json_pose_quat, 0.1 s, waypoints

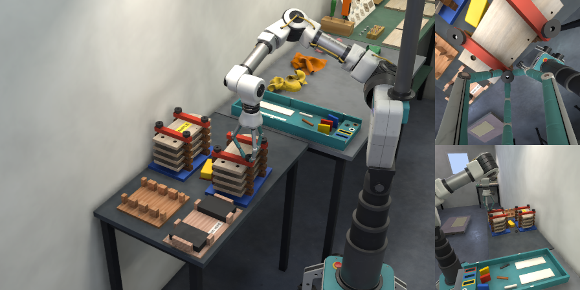R 481 51 195, 0 0 -100, -100 7 0, 26, tips 0 -19 198, 17 10 199, -17 10 199. Base. Camera 227 1748 1437, 18 -80 -57, -98 -22 0
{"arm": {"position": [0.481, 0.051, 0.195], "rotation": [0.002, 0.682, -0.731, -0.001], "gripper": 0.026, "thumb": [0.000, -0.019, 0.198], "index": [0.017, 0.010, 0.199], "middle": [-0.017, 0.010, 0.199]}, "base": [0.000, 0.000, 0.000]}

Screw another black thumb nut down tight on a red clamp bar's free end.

{"arm": {"position": [0.481, 0.050, 0.196], "rotation": [0.001, 0.518, -0.856, -0.002], "gripper": 0.011, "thumb": [0.000, -0.006, 0.194], "index": [-0.002, 0.000, 0.191], "middle": [0.001, -0.003, 0.192]}, "base": [0.000, 0.001, 0.000]}
